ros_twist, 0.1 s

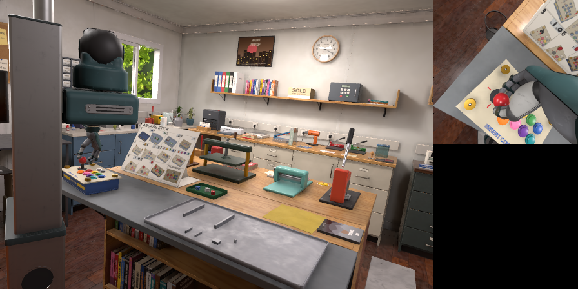R 128 584 107, -58 -17 -80, 77 23 -60, 27, tips 15 24 124, 24 66 125, 6 66 125. Base. Camera -138 -836 452, 58 80 -16, 82 -57 9

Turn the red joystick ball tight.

twist: {linear: {x: -0.006, y: -0.002, z: -0.002}, angular: {x: 0.01, y: -0.01, z: -1.96}}
gripper: {position: 0.012}
thumb: {thumb_x: 0.000, thumb_y: 0.000, thumb_z: 0.000}
index: {index_x: 0.000, index_y: 0.000, index_z: 0.000}
middle: {middle_x: 0.000, middle_y: 0.000, middle_z: 0.000}
cmd_vel: {linear: {x: 0.000, y: 0.000}, angular: {z: 0.00}}
